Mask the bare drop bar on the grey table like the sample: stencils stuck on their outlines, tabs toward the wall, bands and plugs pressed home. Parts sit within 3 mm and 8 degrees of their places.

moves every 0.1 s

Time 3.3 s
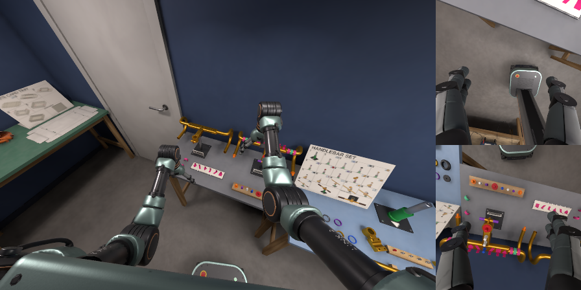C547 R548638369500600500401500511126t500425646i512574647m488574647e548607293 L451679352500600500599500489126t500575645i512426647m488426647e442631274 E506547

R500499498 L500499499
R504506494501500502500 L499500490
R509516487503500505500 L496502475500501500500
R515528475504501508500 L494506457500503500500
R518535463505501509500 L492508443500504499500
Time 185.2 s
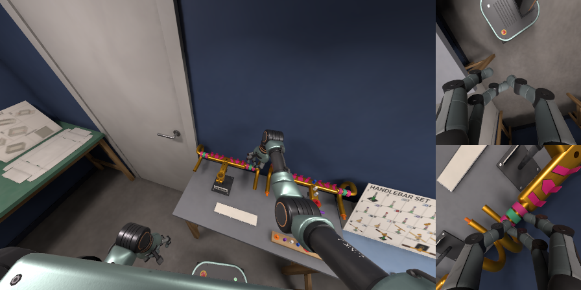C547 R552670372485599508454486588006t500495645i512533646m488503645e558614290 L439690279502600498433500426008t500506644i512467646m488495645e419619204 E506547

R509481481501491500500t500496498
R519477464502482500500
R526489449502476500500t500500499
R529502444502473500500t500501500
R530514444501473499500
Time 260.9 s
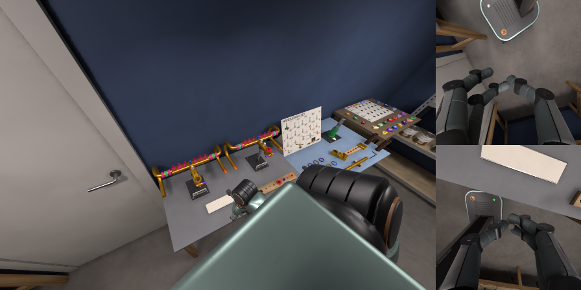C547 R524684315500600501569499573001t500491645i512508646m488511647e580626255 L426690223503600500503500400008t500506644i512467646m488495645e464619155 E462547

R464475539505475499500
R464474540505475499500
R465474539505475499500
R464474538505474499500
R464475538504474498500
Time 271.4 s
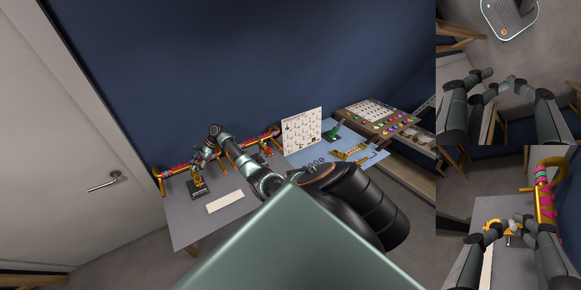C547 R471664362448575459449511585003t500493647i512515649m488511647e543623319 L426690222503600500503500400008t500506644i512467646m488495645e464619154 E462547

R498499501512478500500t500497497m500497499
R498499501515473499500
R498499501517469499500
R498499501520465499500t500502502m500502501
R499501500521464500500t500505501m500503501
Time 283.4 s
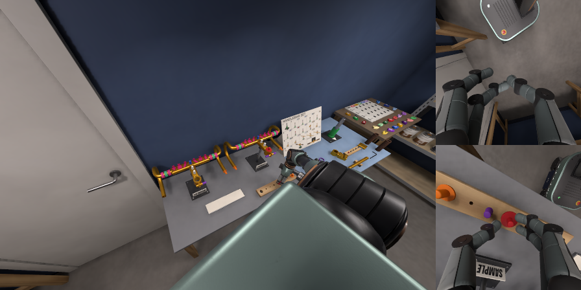C547 R603715373496600494443492418023t500479645i512519647m488520647e591609315 L426690222503600500503500400008t500506644i512467646m488495645e464619154 E462547

R500506499
R500502499
hold
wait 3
R499498500
hold
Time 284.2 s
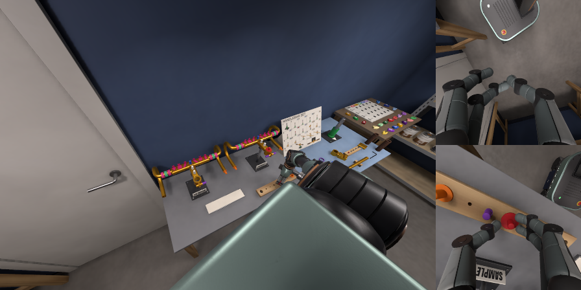C547 R603716374496600494443493418023t500479645i512519647m488520647e588610316 L426690222503600500503500400008t500506644i512467646m488495645e464619154 E462547

hold
hold
Rt500507501i500494501m500494501
hold
Rt500508500i500493500m500493500
Rt500507499i500494499m500493499
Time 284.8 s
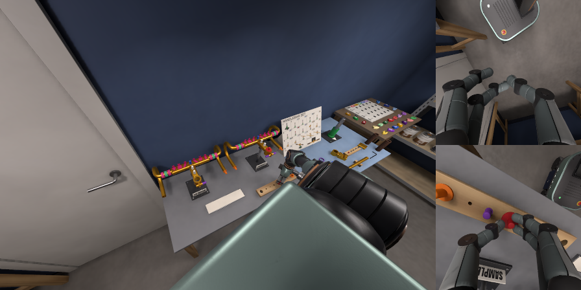C547 R603716374496600494443493418009t500487646i512513647m488514647e588610316 L426690222503600500503500400008t500506644i512467646m488495645e464619154 E462547

hold
Rt500503500
Rt500502500
Rt500503500i500498500
Rt500504499i500497499m500498499
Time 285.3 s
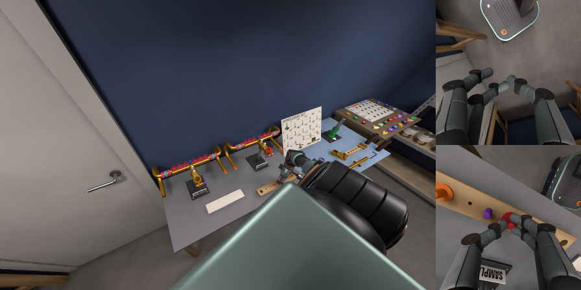C547 R603716374496600494443493418003t500491646i512511647m488511647e588610316 L426690222503600500503500400008t500506644i512467646m488495645e464619154 E462547

Rt500504499i500496499m500497499
Ri500495498
Rm500496500
R500498499t500503498i500494497m500497499
R500493499t500502498m500497499
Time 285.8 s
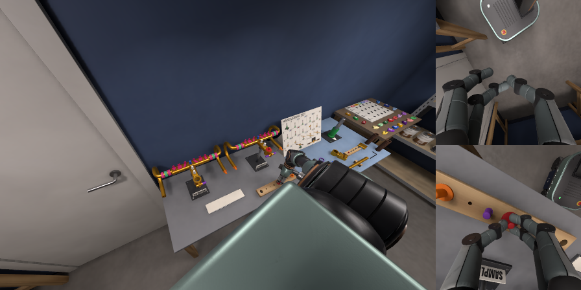C547 R603716374496600494443493418001t500491646i512509646m488509647e589610316 L426690222503600500503500400008t500506644i512467646m488495645e464619154 E462547

R500488499m500498499
R500484499
R498481499
R488472499499503500500
R476464497499506499500
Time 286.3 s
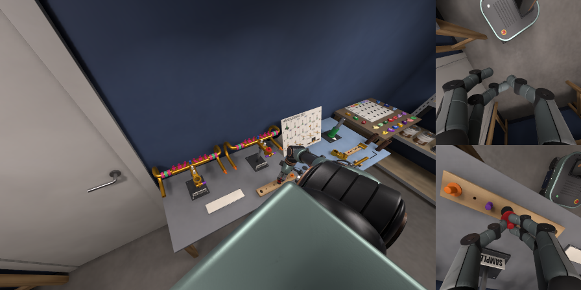C547 R600705374496600493441492420001t500490645i512508646m488508646e598604312 L426690222502600500503500400008t500506644i512467646m488495645e463619154 E462547

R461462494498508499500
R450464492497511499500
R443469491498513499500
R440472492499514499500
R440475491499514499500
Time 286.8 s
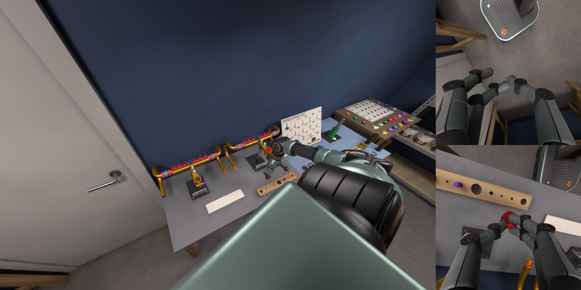C547 R575689370498600492426493433001t500490645i512508646m488508646e606593312 L426690222503600500503500400008t500506644i512467646m488495645e464619154 E462547

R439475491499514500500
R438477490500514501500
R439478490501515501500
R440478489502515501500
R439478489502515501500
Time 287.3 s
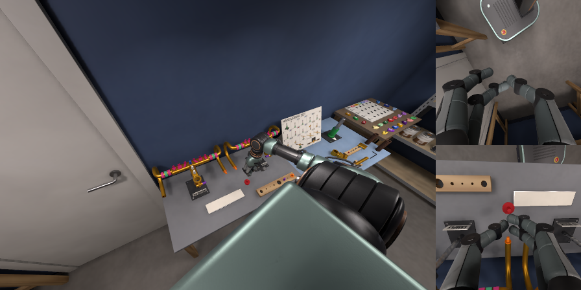C547 R544678365495600494411493454000t500492644i512505644m488507646e599603311 L426690222502600500503500400008t500506644i512467646m488495645e464619154 E462547

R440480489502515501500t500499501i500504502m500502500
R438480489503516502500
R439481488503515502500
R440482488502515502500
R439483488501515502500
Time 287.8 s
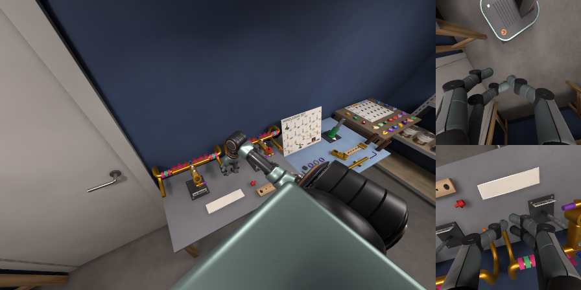C547 R513669360491600500403491479001t500491645i512509646m488509646e576624305 L426690222503600500503500400008t500506644i512467646m488495645e464619154 E462547

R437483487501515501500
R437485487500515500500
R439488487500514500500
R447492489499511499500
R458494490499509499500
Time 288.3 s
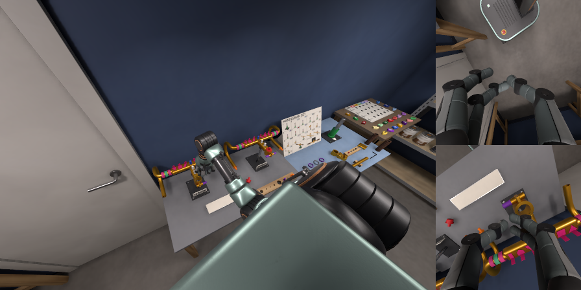C547 R483663355492600501400492503001t500491645i512509646m488510646e536633296 L427690222503600500503500400008t500506644i512467646m488495645e465619155 E462547

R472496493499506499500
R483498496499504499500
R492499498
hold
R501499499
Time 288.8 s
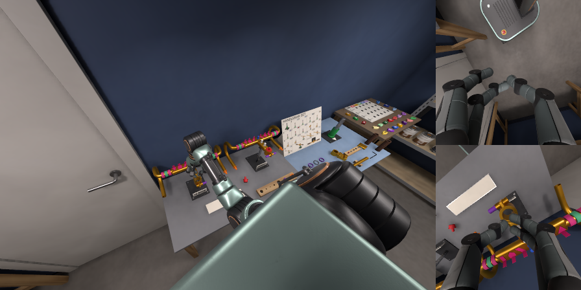C547 R476662353493600500401493508001t500491645i512509646m488510646e525631294 L426690222503600500503500400008t500506644i512467646m488495645e464619154 E462547

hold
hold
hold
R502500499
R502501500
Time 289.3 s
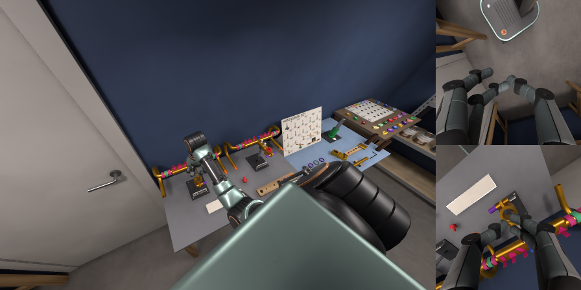C547 R476662353493600501401493508001t500491645i512509646m488510646e525631293 L426690222503600500503500400008t500506644i512467646m488495645e464619154 E462547

R502500500
hold
hold
hold
R513503502500511501500t500491500i500507500m500507500
R527507507500523501500t500484500i500514500m500514500
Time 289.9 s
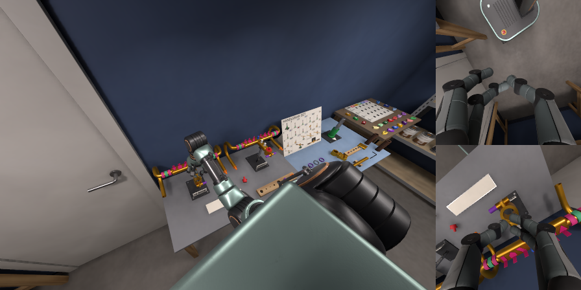C547 R478663354493600501401493513004t500489645i512511646m488511646e527632294 L427690222503600500503500400008t500506644i512467646m488495645e464619155 E462547

R542514512499535500500i500513500
R550519517498543499500
R553526519498548499500
R550529520498549498500
R547531519497549497500
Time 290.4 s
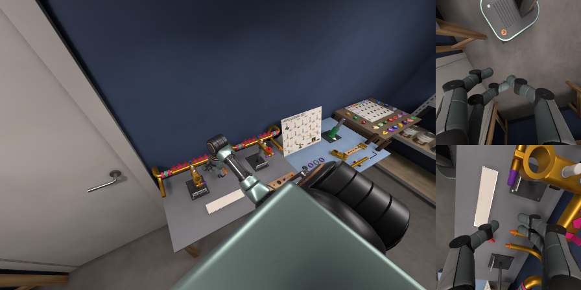C547 R501674362496600502436496576031t500475645i512523647m488523646e552632300 L426690222503600500503500400008t500506644i512467646m488495645e463619154 E462547

R546532520496550497500
R544533519497549497500
R545535520497550497500
R545535520498549497500
R544535521498549498500
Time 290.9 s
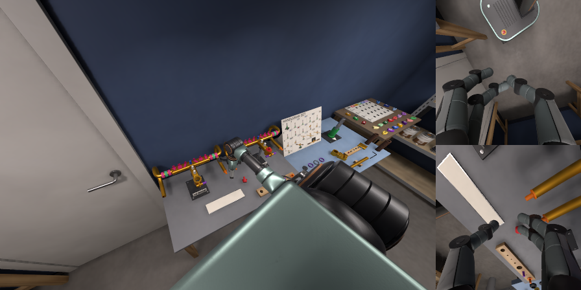C547 R524692373502600497518503598031t500475645i512524647m488523646e566626308 L426690222503600500503500400008t500506644i512467646m488495645e464619154 E462547

R542535520498548498500
R541534520498548498500
R533529516499541498500
R527524513500534498500
R518516509501523499500
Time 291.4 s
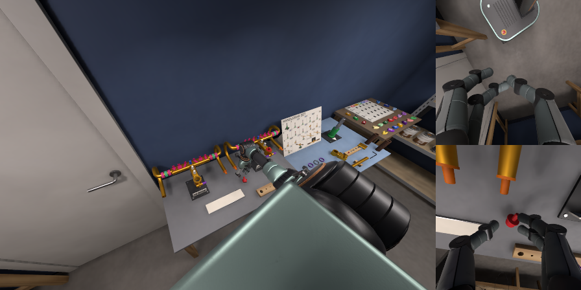C547 R543708382500600492581504558031t500475645i512524647m488523646e566622316 L426690222503600500503500400008t500506644i512467646m488495645e464619154 E462547

R512508505501514499500
R506503502
hold
R500499499500500500500
hold
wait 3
